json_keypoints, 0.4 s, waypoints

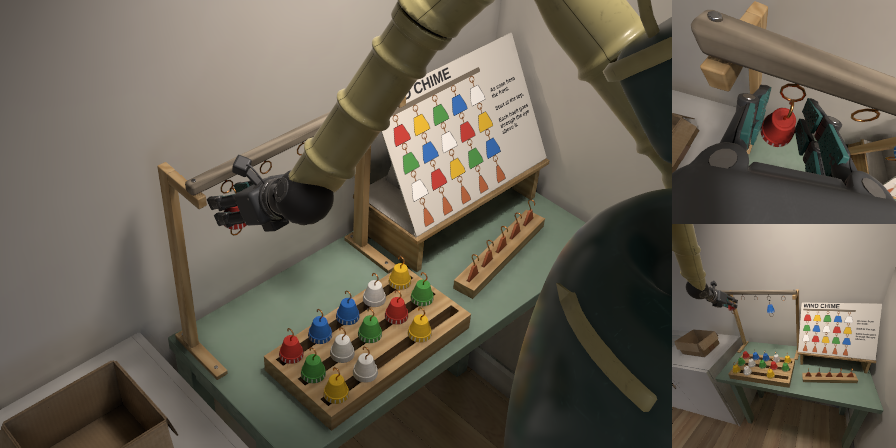R 786 157 400, 81 12 -57, 14 -99 0, 44. Camera -308 685 1403, 63 -42 -66, -55 -83 1
{"arm": {"points": [689.0, 142.9, 468.6, 781.7, 189.0, 399.7, 790.9, 125.2, 399.7]}}

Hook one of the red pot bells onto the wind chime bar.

{"arm": {"points": [707.0, 145.2, 466.5, 799.5, 187.4, 396.8, 807.8, 131.6, 396.8]}}
